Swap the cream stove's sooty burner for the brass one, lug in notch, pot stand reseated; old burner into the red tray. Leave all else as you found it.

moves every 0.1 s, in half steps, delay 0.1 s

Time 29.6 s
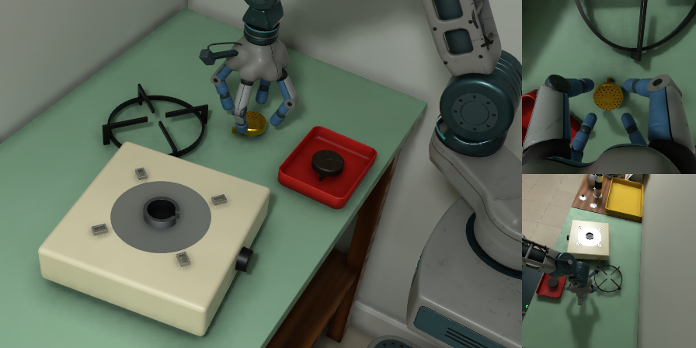C542 R518718530500600500536500593074t500453657i547500657m500546657r454500657e572612504

R501526498499500502500
R500514500
hold
hold
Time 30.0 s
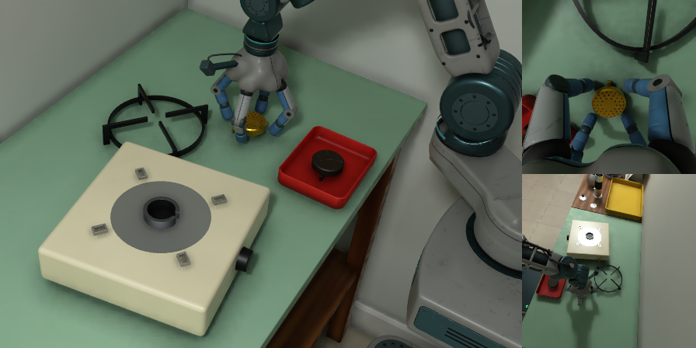C542 R518723530500600500536500593074t500453657i547500657m500546657r454500657e570614506

Rt500506500i495500500m500494500r505500500
Rt500512500i489500500m500488500r511500500
Rt500512500i489500500m500488500r511500500
Rt500511500i489500500m500489500r511500500
Rt500499500i496500500m500500499r499500500
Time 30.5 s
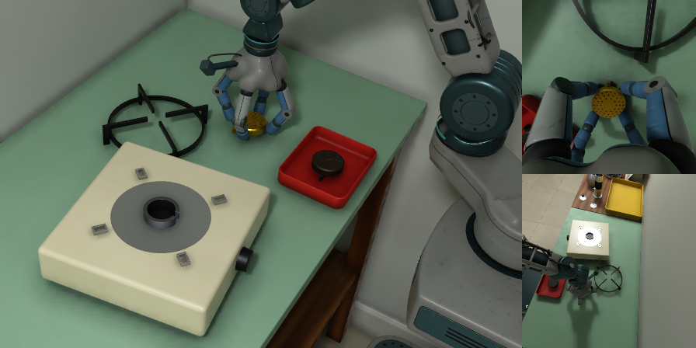C542 R518723530500600500536500593056t500463658i538500657m500538658r462500657e570614506

Rt500505498i495500498m500492497r506500498
R500502500t500514494i482500493m500479492r519500493
Rt500522491i471500487m500468486r531500486
Rt500523490i469500485m500466484r533500484
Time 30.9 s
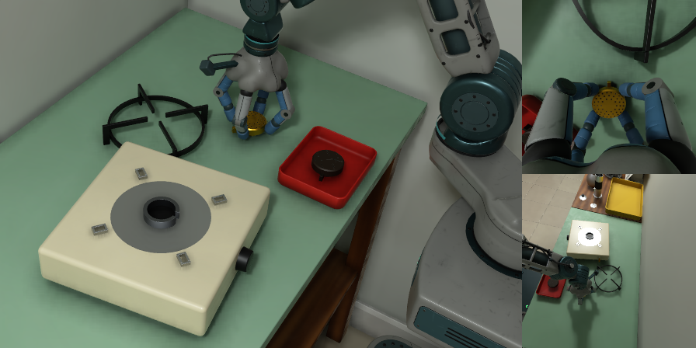C542 R518723530500600500536500593053t500464657i536500657m500536657r464500657e570614506

Rt500522491
Rr532500485
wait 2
R500484500
R499464497500498500500
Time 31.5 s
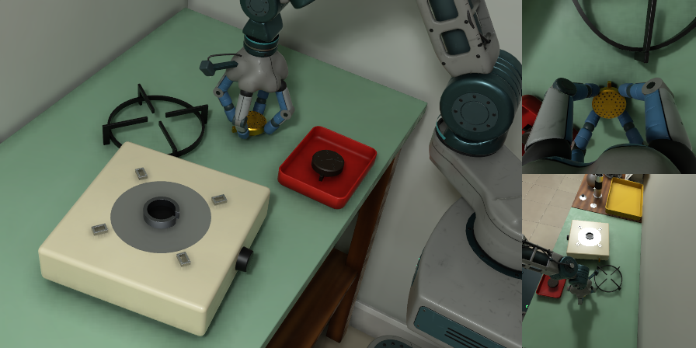C542 R518723530500600500536500593051t500465657i535500656m500536657r464500657e570614506

R494440487500490500500
R489424472500476500500e529482479
R478420451500458500500
R472428434500442500500
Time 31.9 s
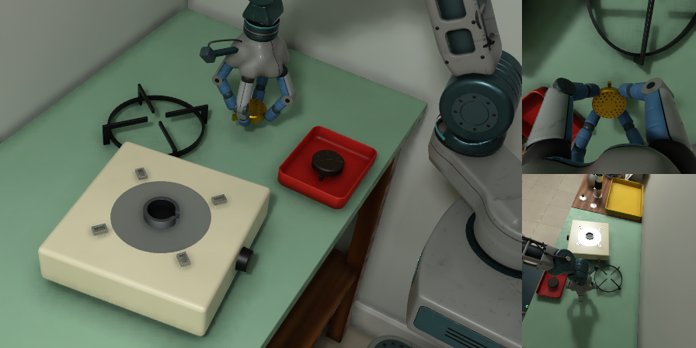C542 R517712527500600500528500596051t500465657i535500656m500536657r464500657e575610502

R464444420500432500500
R464456416501428498500
R465466418501428498500
R465472418500428500500
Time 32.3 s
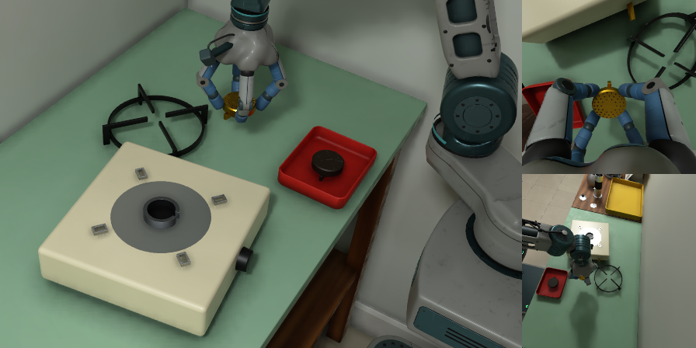C542 R510699512499600500482500598051t500465657i535500656m500536657r464500657e576608495

R466478416498428499500
R466482416500428500500
R464486416500428500500
R463488417500430500500
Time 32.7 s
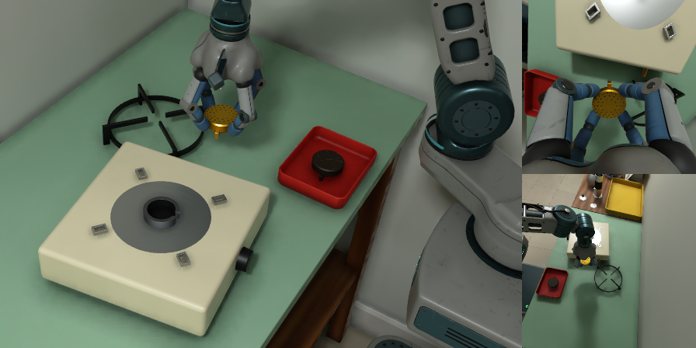C542 R503695495500600500435500576051t500465657i535500656m500536657r464500657e572608489

R465490418500430500500
R466494416500428500500
R466496416499428502500
R466500416499428502500
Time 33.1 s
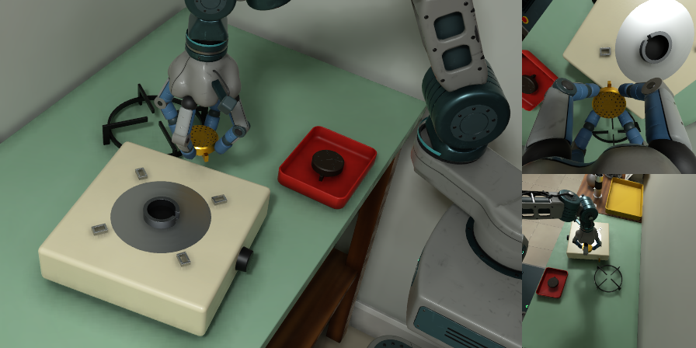C542 R496693479500600500408500540051t500465657i535500656m500536657r464500657e565609482

R465502418500428500500
R465506418500430500500
R469510428500438500500
R476512444499450502500e471522476
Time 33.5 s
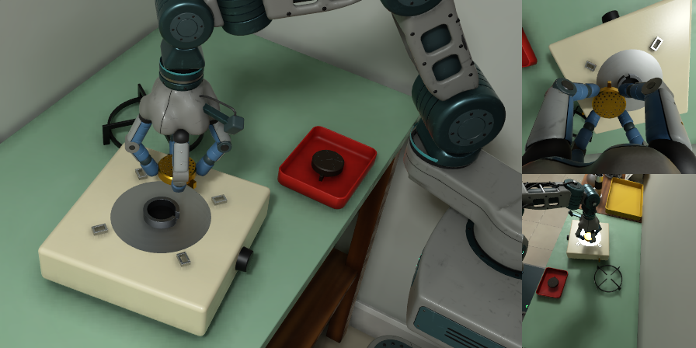C542 R488693460500600500402500481051t500465657i535500656m500536657r464500657e557612474

R486516465499468502500
R493520485499486502500
R498512495
R501504498500500500500
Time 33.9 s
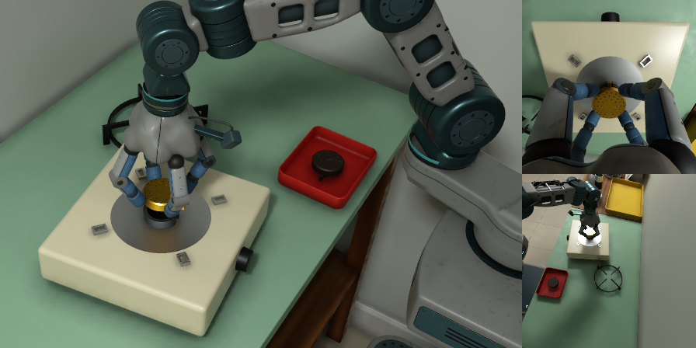C542 R484697451499600500410499457051t500465657i535500656m500536657r464500657e553616470

Rt500521492m499466484
hold
Rm499466484
R499500502m499466484r532501485
R500506500m499466484r532501485
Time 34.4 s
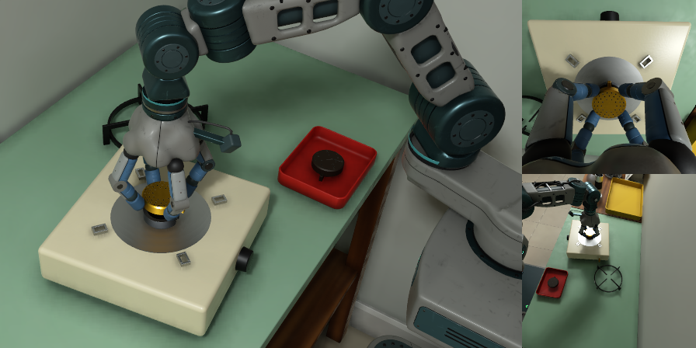C542 R484698451499600500410499457051t500465657i535500656m500536657r464500657e552616470

R500508500m499466484r532501485
R500510500m499466484r532501485
R502510501i469501486m499466484r532501485
R502510501i469501486m498466484r533501485
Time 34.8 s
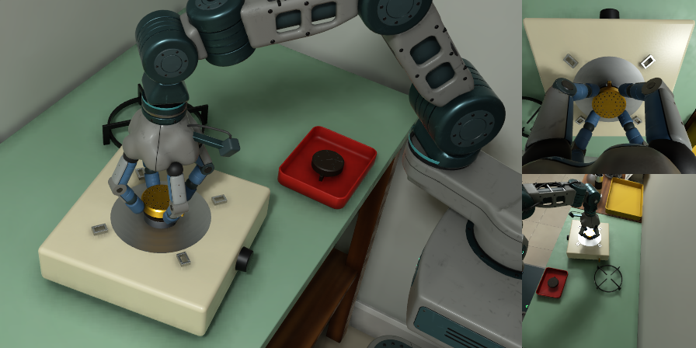C542 R484700451499600500410499457051t500465657i535500656m500536657r464500657e552616470

R500508500i469501486m498466484r533501485
R500508500i469501486m498466484r533501485
R500508500i469501486m498466484r533501485
Ri469501486m498466484
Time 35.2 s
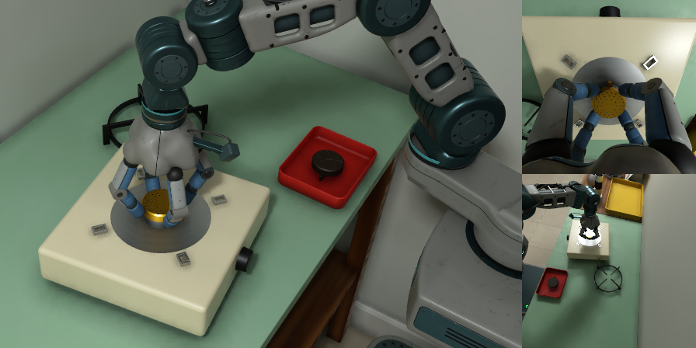C542 R484702451499600500410499457051t500465657i535500657m500536657r465500657e552617470

Ri469501486m498466484r533501485
Ri469501486m498466484r533501485
Ri469501486m498466484r533501485
R500502500t500516494i476501490m499474489r525501489
Rt500505498i492500497m499491497r509500497
Rt500499500i501500500m500501500r499500500
Rt500497500i503500500m500503500r497500500
Rt500496500i504500500m500504500r496500500
hold
Rt500498500m500503500
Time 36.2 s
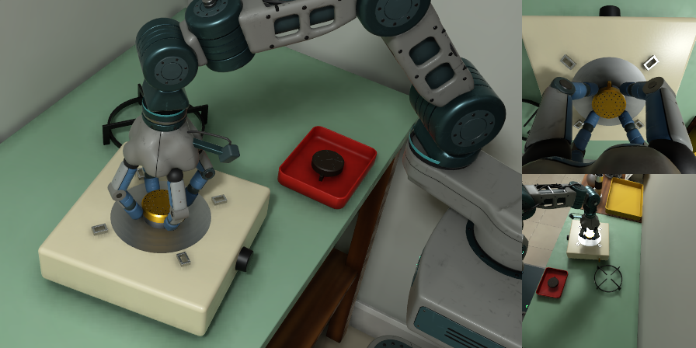C542 R484702451499600500410499457058t500462657i538500657m500539657r461500657e551617470

Rt500498500i502500500r498500500
hold
Rt500498501i502500501m500501500
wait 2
R500484500
R501468503500498500500
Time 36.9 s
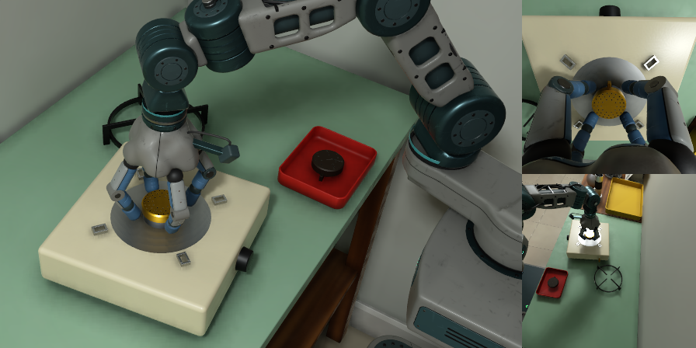C542 R484702451499600500410499457065t500458658i542500657m500542657r458500657e551617470

R498458512500494500500
R493460529500490500500t500507500i494500500m500494500r505500501
R485466561500482500500t500513500i488500500m500488500r511500501
R479474588500472500500t500513500i488500500m500488500r511500500
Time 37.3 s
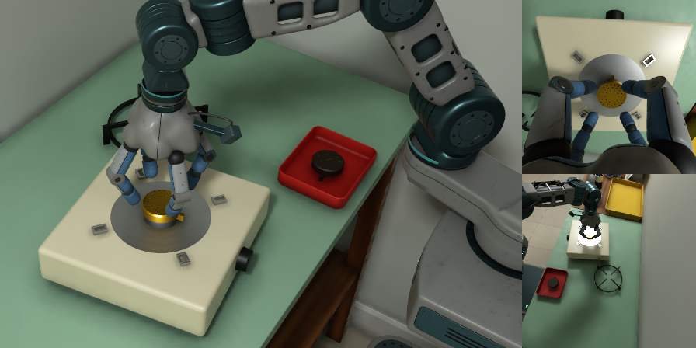C542 R484695454499600500412499453063t500459658i541500658m500541657r459500657e553615471

R475482604500466500500t500513500i487500500m500488500r513500500
R473492610501464498500t500511500i487500500m500488500r513500500
R473498610503464499500t500506500i494500500m500493500
R473504610502464501500t500504500i494500500m500495500
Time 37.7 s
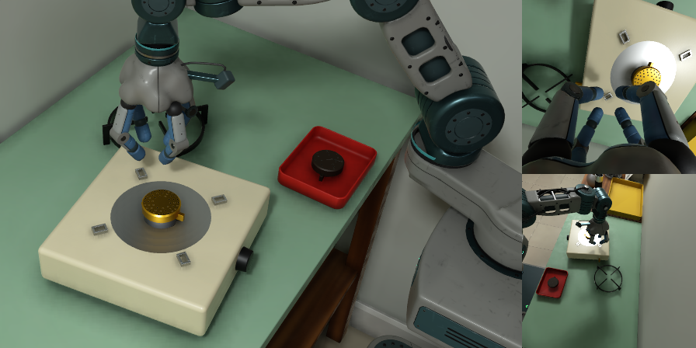C542 R479691474500600499425499434032t500476658i526500658m500527658r474500658e550617479

R473510610502464501500t500503499i496500499m500497499r503500499
R473516610500464500500t500506498i491500497m500493497r507500497
R473526605500464500500t500501500i499500500m500498500r501500500
R475534604502466501500
